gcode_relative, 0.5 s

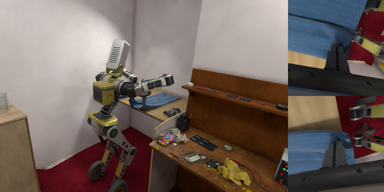R 308 -119 901, 1 0 -100, -100 0 -1, 4. L 310 46 900, 0 0 -100, -100 0 0, 3. Base. Camera -819 -1165 1492, 69 65 -32, 70 -72 6

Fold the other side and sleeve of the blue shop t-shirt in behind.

T1 G91 G1 X-1.2 Y0.1 Z7.2 A0.0 B0.0 C0.0 S2.8
T2 G91 G1 X-1.3 Y-0.2 Z7.2 A0.0 B0.0 C0.0 S2.2
